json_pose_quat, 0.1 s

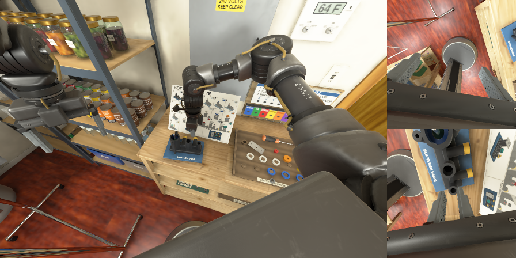R 531 -174 1016, 0 0 -100, 88 -48 0, 21. L 436 195 1245, -10 11 -99, 25 -96 -13, 110. Head -20 48. Camera 125 -29 1523, 63 -23 -74, -34 -94 0
{"right": {"position": [0.531, -0.174, 1.016], "rotation": [0.000, -0.859, -0.511, -0.001], "gripper": 0.021}, "left": {"position": [0.436, 0.195, 1.245], "rotation": [0.059, -0.989, -0.127, 0.041], "gripper": 0.110}, "head": [-0.349, 0.838]}

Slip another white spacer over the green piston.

{"right": {"position": [0.504, -0.222, 1.013], "rotation": [0.000, -0.859, -0.512, 0.002], "gripper": 0.050}, "left": {"position": [0.435, 0.196, 1.245], "rotation": [0.058, -0.989, -0.128, 0.041]}}
